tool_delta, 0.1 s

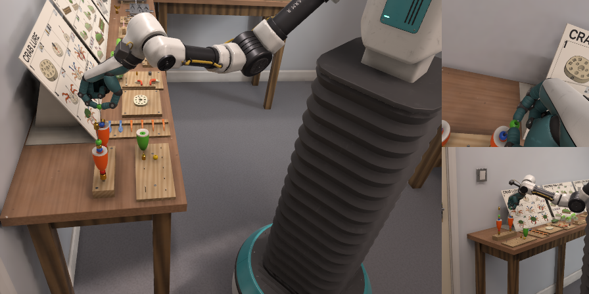R -247 522 763, -3 97 -26, -99 1 15, 2, tips 18 33 106, 18 57 108, 7 43 68, -10 41 61, -21 40 55. Base. Camera 691, 6 62 78, 100 -10 0

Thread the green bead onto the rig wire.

R496500517500500500499t500502499i501496498m500500500r500500500l500500500 B500500500
